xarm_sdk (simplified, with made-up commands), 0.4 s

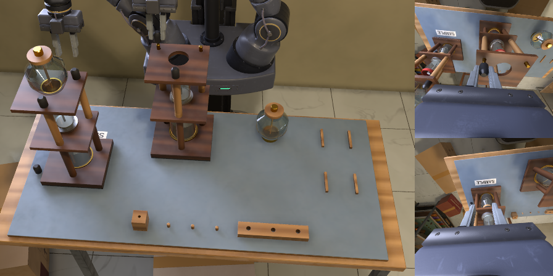R 314 -399 319, 26 0 -97, 0 100 0, 38. L 326 -127 410, 26 0 -96, 0 100 0, 21. Base. Camera 1317 86 1280, -60 -5 -80, -7 100 0
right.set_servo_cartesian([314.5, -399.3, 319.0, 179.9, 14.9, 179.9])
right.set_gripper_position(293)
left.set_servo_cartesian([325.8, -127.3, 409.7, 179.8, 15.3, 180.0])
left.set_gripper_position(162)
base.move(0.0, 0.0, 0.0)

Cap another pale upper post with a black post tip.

right.set_servo_cartesian([314.4, -399.4, 319.0, 179.9, 14.9, 179.9])
left.set_servo_cartesian([326.6, -127.2, 405.8, 179.9, 15.2, 179.9])
left.set_gripper_position(0)
base.move(-0.1, -0.2, 0.0)
